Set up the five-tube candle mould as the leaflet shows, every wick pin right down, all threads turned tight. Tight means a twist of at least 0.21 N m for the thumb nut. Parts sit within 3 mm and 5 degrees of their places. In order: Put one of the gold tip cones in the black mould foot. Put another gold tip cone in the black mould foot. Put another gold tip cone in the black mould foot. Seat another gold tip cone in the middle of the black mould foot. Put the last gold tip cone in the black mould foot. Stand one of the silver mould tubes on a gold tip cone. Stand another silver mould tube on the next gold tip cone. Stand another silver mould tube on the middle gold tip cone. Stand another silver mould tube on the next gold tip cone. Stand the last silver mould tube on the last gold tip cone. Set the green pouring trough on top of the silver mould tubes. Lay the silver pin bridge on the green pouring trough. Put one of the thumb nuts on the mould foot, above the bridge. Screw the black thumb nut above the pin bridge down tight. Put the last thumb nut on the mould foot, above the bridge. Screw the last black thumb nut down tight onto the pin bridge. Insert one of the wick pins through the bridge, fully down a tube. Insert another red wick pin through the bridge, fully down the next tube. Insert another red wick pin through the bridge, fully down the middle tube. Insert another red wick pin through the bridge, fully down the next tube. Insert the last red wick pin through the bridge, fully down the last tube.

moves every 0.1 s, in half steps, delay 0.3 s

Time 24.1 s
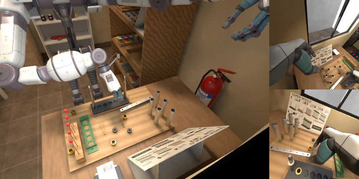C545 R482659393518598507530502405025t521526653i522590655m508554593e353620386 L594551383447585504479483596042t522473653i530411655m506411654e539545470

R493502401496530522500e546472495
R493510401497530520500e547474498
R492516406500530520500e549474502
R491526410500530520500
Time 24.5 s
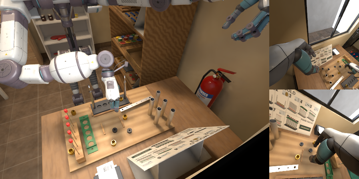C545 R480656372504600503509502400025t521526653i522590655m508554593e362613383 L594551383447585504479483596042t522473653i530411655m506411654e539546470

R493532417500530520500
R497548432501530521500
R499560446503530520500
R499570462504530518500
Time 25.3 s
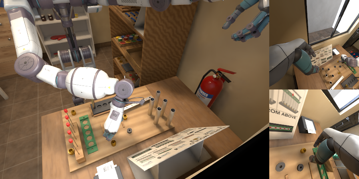C545 R477671340477597511464503407025t521526653i522590655m508554593e388608390 L594551383447585504479483596042t522473653i530411655m506411654e539545470

Re511496506
hold
hold
R506510495498498499500
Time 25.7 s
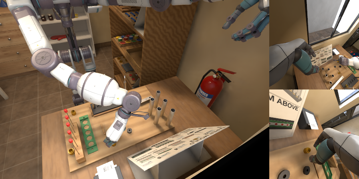C545 R477682339471594517452501412025t521526653i522590655m508554593e401605396 L594551383447585504479483596042t522473653i530411655m506411654e539545470

R514518491e521492509
R512524494e523492510
R508524496498498499500t500502500i500499500e516496509
R502524497t500505500i500496500e510502510
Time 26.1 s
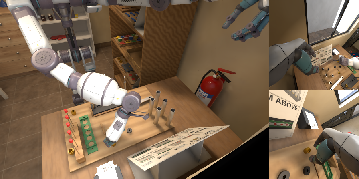C545 R477682338472595516452501412025t521526653i522590655m508554593e402605397 L594551383447585504479483596042t522473653i530411655m506411654e539545470

R500520500t500505500e510504510
R499516502t500505500i500495500e504506505
Rt500505500i500495500e500504500
Rt500504500i501495500
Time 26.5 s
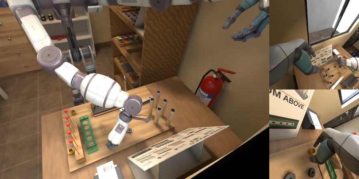C545 R479688337472595516453501412023t521528653i522589655m508554593e406604399 L594551383447585504479483596042t522473653i530411655m506411654e539545470

Rt500504500i501495500
Rt500504500i501495500
Rt500505500i499500500
Rt500504499i500496499m500500499
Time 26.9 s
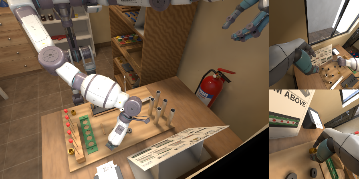C545 R479690337472595516453501412013t521534653i523583655m508554593e406605400 L594551383447585504479483596042t522473653i530411655m506411654e539545470

Rt501509497i501490497m500500496
Rt501513496i502485496
Rm500500496
Ri502486496m500500496
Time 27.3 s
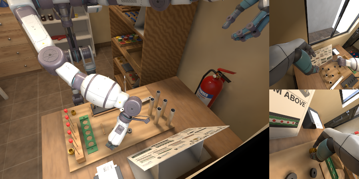C545 R479690337472595515453501412010t521537654i523581655m508554592e406605400 L594551383447585504479483596042t522473653i530411655m506411654e539545470

Rm500500496
R500498500m500500496
R500488500500498500500
R500474503500492500500t501513496m500500496
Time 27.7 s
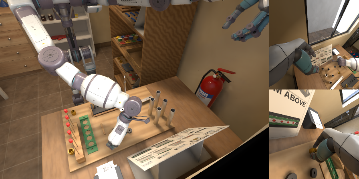C545 R479690337472595515453501412009t522538653i523580655m509554587e406605400 L594551383447585504479483596042t522473653i530411655m506411654e539545470

R497460510500482500500
R491450521500472500500m500500496
R483442535502466501500
R478438549502466501500m500501498e416482446
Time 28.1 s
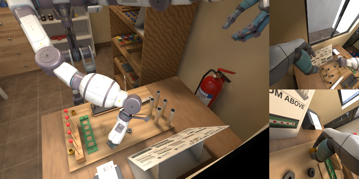C545 R479686338471595514457500410009t522538653i523580654m509554582e404604398 L594551383447585504479483596042t522473653i530411655m506411654e539545470

R469442560502466501500e415482450
R464450570502466501500e416486458
R458460578503466502500e420490466
R454468583503466502500e424492474
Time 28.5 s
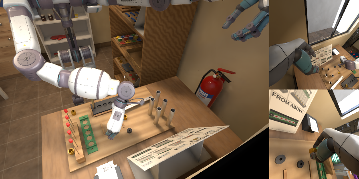C545 R475674346469595506480499402009t522538653i523580654m509555579e388602387 L594551383447585504479483596042t522473653i530411655m506411654e539545470

R450480588503466502500e427496480
R451488591504466501500e434498485
R451506594503468502500e443506489
R455520594503468502500e454512495
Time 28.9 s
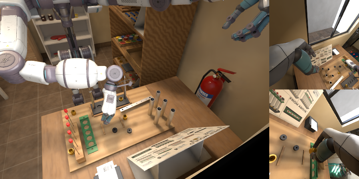C545 R465666362468595497506499400009t522538653i523580654m509555579e370600379 L594551383447585504479482596042t522473653i530411655m506411654e539545470

R462534592503470502500e462518501
R467540588502472501500e469520504
R470550582502472501500e475524506
R473556575502474501500e480526507
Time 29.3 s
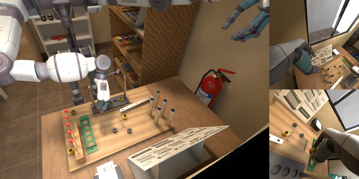C545 R456668382469595490530500405009t522538653i523580654m509555579e357601377 L594551383447585504479482596042t522473653i530411655m506411654e539546470

R481550551502480501500e484520508
R488538529502486501500e488512506
R496522512503492500500
hold
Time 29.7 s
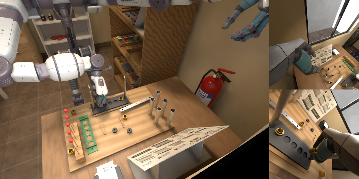C545 R450678398471594484548500412009t522538653i523580654m509555579e352606378 L594551383447585504479482596042t522473653i530411655m506411654e539546470

R500500500
hold
R500502500
R500508497501500498500
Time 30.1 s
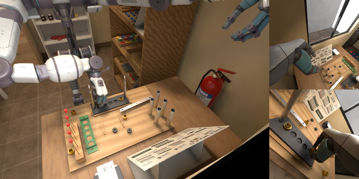C545 R449682400472595483553501415009t522538653i523580654m509555579e350607379 L594551383447585504479483596042t522473653i530411655m506411654e539545470

R498516496
R498518496501500498500
R500514497
R500512500
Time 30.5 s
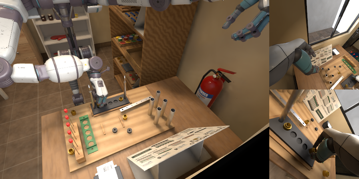C545 R449683400473595484553501415009t522538653i523580654m509555579e350608379 L594551383447585504479483596042t522473653i530411655m506411654e539545470

R500512500
R500508500
hold
hold
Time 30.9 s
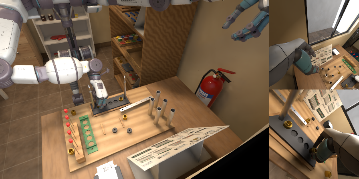C545 R448686400473595484553501415009t522538653i523580654m509555579e349609380 L594551383447585504479483596042t522473653i530411655m506411654e539545470

hold
Rt500510498i502490498
Rt500503499i501497499
Rt500499500i500501500
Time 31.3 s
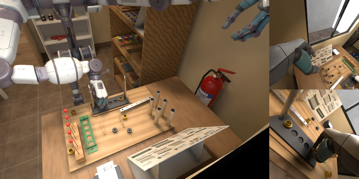C545 R448686399474595484553500415010t522537653i523579654m509555579e348610380 L594551383447585504479483596042t522473653i530411655m506411654e539545470

hold
Ri500501500
R500506500t501499500i500502500
Rt500497500i499504500
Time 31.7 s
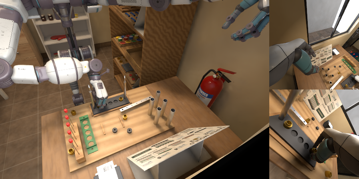C545 R448686400474595484553500415011t521536653i523580654m509555579e349610380 L594551383447585504479483596042t522473653i530411655m506411654e539545470

Rt501497500i500505501
Rt501497500i499505501
Rt501497500i499505501
R500502500t501497500i499506501
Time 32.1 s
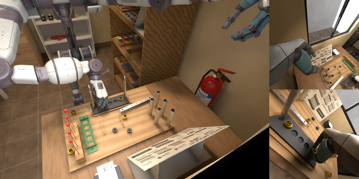C545 R449687400473595484553501415013t521535653i523581654m509555579e349610380 L594551383447585504479483596042t522473653i530411655m506411654e539545470

R500484500t501492501i499511501m500499505
R498458499i498512501m500498509e501476488
R500426497t499497500i499504500m500499511e501460483
R500402500t499500500i500498500e500454480
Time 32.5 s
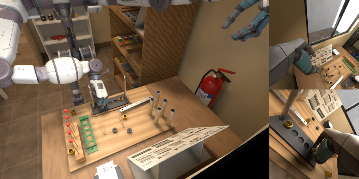C545 R448686400473595484553501415018t522531653i523585655m509555579e349610380 L594551383447585504479483596042t522473653i530411655m506411654e539545470

R499392502m500501505e500452480
R497390500e500450480
R498388496501500498500e499446482
R496388495m500500501e496446482
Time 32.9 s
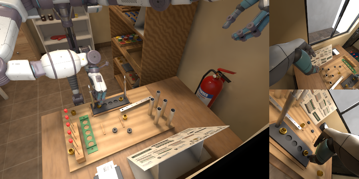C545 R448669399474595484553500415025t521527653i522591655m509554590e348603377 L594551383447585504479483596042t522473653i530411655m506411654e539545470

R495388494504502498500e493442482
R490392490505502494500e487416477
R479412484507504490500e465422480
R466438479509508489500e440456489
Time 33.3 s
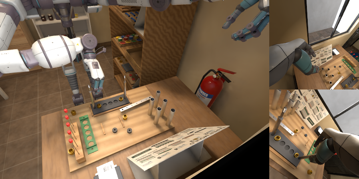C545 R448646399476596485553500415025t521527653i522590655m509554592e347592373 L594551383447585504479483596042t522473653i530411655m506411654e539545470

R443468472510516487500e417492500
R423492466508526486500e401508507
R412526467507532488500e399526513
R411548472503536490500e407534519
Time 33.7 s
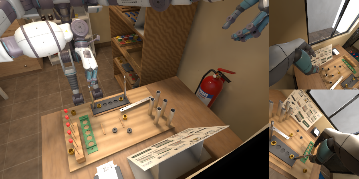C545 R443629396483598490549500413025t521527653i522590655m509554592e340579369 L594551383447585504479483596042t522473653i530411655m506411654e539546470

R416568481502536494500e422542523
R425576486501536496500e436546524
R435588493501536496500e451552525
R442596496500536497500e462554526
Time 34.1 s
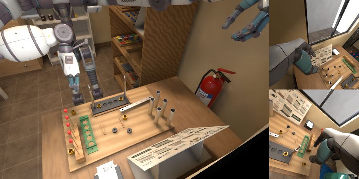C545 R425636390490599498527500404025t521527653i522590655m509554592e319583372 L594551383447585504479482596042t522473653i530411655m506411654e539546470

R454600498500534497500e474554528
R464604498499530494500e479556527
R474610501499528494500e488560526
R484604501498524493500e495558526
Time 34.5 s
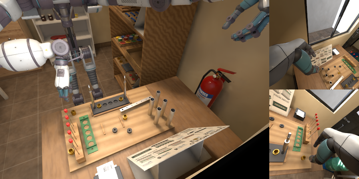C545 R412654388493600501501501400025t521527653i522590655m509554592e307593378 L594551383447585504479483596042t522473653i530411655m506411654e539546470

R493580500498518493500e499542522
R496558502498514496500
R499532502
hold
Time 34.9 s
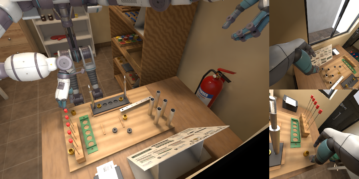C545 R407676388498600501482501402025t521527653i522590655m509554592e304605383 L594551383447585504479483596042t522473653i530411655m506411654e539546470

hold
hold
R508508499501500498500
R517514498
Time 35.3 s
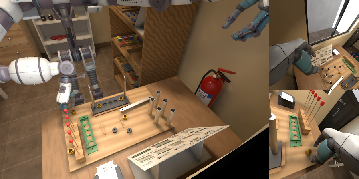C545 R407682388499600501477500403025t521527653i522590655m509554592e305610385 L594551383447585504479483596042t522473653i530411655m506411654e539545470

R515520497
R508524499t500502500i500497500
R502526501t500505500i501494500
R500524500i501494500
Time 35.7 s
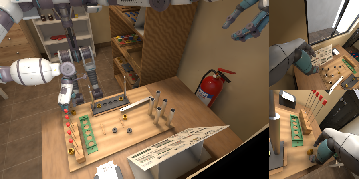C545 R409684388500600501477501403025t521527653i522590655m509554592e306611385 L594551383447585504479483596042t522473653i530411655m506411654e539546470

R498514499t500505500i501494500
Rt500504500i501494500
Rt500504500i501494500
Rt500504500i500499500
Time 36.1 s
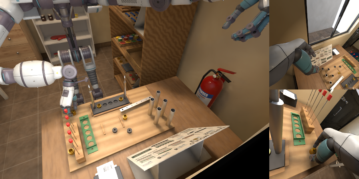C545 R409689388500600501477501403018t521531653i523584655m509554592e307613387 L594551383447585504479483596042t522473653i530411655m506411654e539546470

Rt500504500
Rt500502499i500496499
Rt500507498i501490498m500500498 L500500500
Rt501511497i502485496m500499496
Rt501514496i502486496
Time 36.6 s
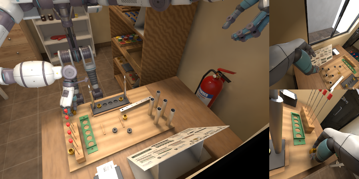C545 R409689388500600501477501403011t522536654i523581655m509554593e307614387 L594551383447585504479483596042t522473653i530411655m506411654e539546470

Ri502486496m500500496
Rm500500496
Rm500500496
R500496500m500500496e504492495
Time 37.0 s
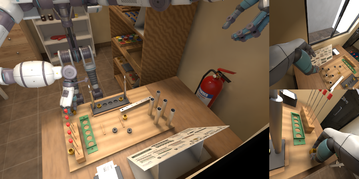C545 R409689388500600501477501403009t521536653i523577655m509553589e307614387 L594551383447585504479483596042t522473653i530411655m506411654e539545470

R500480500
R503456500m500500496
R504430498500496500500
R507410498500494500500e497458480
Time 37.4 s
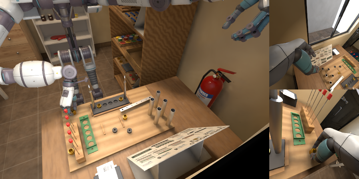C545 R409688388500600501477501403009t521536653i523578655m509554584e307613386 L594551383447585504479483596042t522473653i530411655m506411654e539545470

R512400497502490501500m500501498e504450475
R520398493502488501500e509450474
R531404489502482501500e518454473
R545406484500478500500e525452474
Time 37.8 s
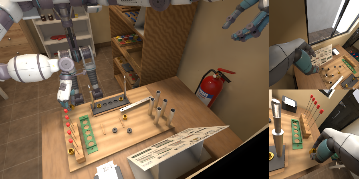C545 R410673388501600501480501402009t521536653i523578655m509554581e306608384 L594551383447585504479483596042t522473653i530411655m506411654e539545470

R560418481500474500500e535452474
R571428476500470500500
R581444474502470501500
R587456471500472500500
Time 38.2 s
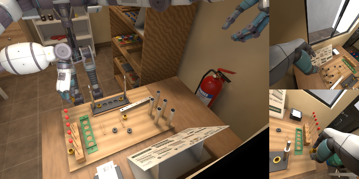C545 R418653385500600501494501400009t521536653i523578655m509555579e309597378 L594551383447585504479482596042t522473653i530411655m506411654e539546470

R588474474500478500500e562480485
R585490482498486499500e564490489
R573508503500494497500e565506494
R559522528500500497500e564522501
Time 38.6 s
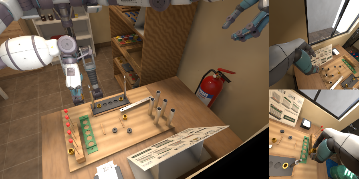C545 R435642379499600501515501401009t521537653i523578655m509555579e320590374 L594551383447585504479483596042t522473653i530411655m506411654e539546470

R546536555500508497500e568536507
R537544574498514499500e572546515
R526558581500516500500t503513497m500501499e570554521
R520566576500516500500e559558525
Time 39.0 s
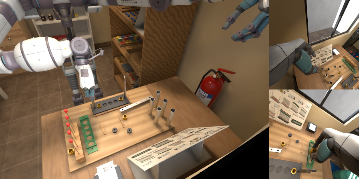C545 R450644381499600501519501402009t521537653i523578655m509555579e334590372 L594551383447585504479482596042t522473653i530411655m506411654e539546470

R513580563500512500500e545560527
R512590547500508500500e532558527
R507596530500506500500e519554527
R503592520500504500500e509546524
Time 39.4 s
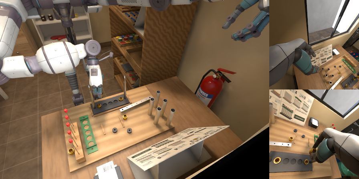C545 R455657398499600501507501400010t522536653i523577655m509556578e348601376 L594551383447585504479483596042t522473653i530411655m506411654e539545470

R500574510e501534518
R500552503e499522512
R500526500
hold
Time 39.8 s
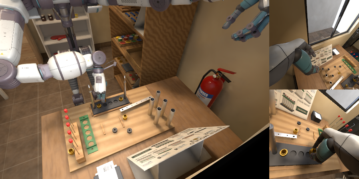C545 R456676403499600501503501400010t522536653i523577655m509556578e353612382 L594551383447585504479483596042t522473653i530411655m506411654e539545470

hold
R497508498500500497500
R497518498
R497520498500500497500
